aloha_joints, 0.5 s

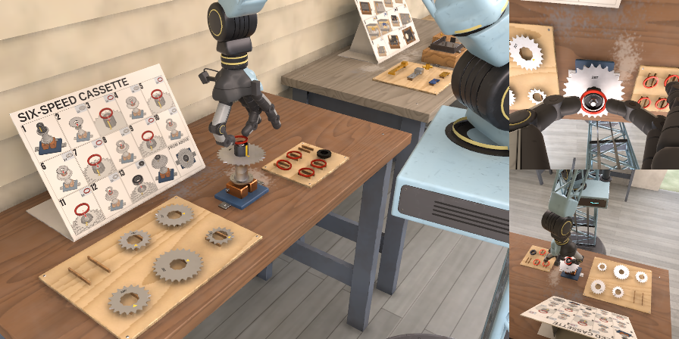R joints -40 33 -43 121 36 42 71, 588 50 147, -5 1 -100, -14 -99 -1, 35, tips 0 -31 158, 30 113 166, 0 27 160, -30 113 166. Torso joints 550. Camera 19 995 693, 42 -76 -50, -87 -49 0
[-0.701, 0.583, -0.751, 2.120, 0.626, 0.725, 1.239, 0.23, 0.000, -0.031, 0.158, 0.030, 0.113, 0.166, 0.000, 0.027, 0.160, -0.030, 0.113, 0.166, 0.550]

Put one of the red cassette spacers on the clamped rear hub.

[-0.697, 0.584, -0.743, 2.130, 0.636, 0.712, 1.232, 0.20, 0.000, -0.029, 0.157, 0.030, 0.114, 0.166, 0.000, 0.026, 0.159, -0.030, 0.114, 0.166, 0.550]
